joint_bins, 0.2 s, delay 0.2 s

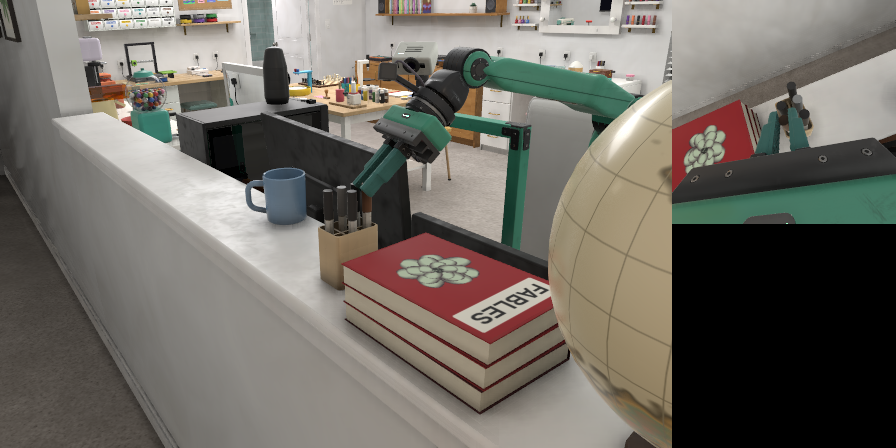R joints 11 -4 81 55 0, 486 -95 147, 73 -14 -67, -19 -98 0, 13. Camera 950 501 389, -53 -77 -37, -82 58 -4

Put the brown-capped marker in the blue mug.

128 142 87 155 128 1
